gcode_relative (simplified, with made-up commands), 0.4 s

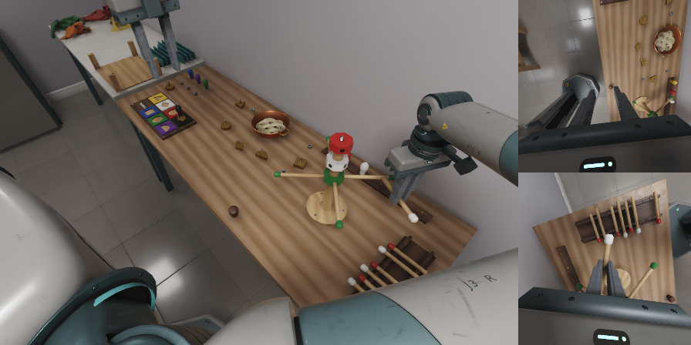R 640 -380 232, 0 0 -100, -72 70 0, 11. L 521 210 498, 0 0 -100, 95 -31 0, 44. Base. Camera 113 -325 803, 56 39 -74, 52 -85 -5

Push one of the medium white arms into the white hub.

T1 G91 G1 X8.6 Y55.1 Z3.6 A-0.2 B-0.1 C16.0 S0.0
T2 G91 G1 X0.2 Y0.5 Z-0.2
